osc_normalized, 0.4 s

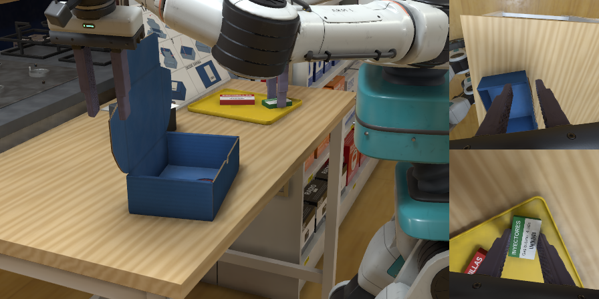R 349 -493 19, 0 0 -100, -59 80 0, 44. L 516 275 225, 3 -25 -97, 100 -1 4, 40. Base. Camera 136 1190 533, 19 -91 -36, -98 -21 -1

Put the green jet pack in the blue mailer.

[-0.001, -0.002, 0.203, 0.000, 0.000, 0.000, 0.54, 0.000, 0.000, 0.000, 0.000, 0.000, 0.000, 0.38, 0.000, 0.000, 0.000]
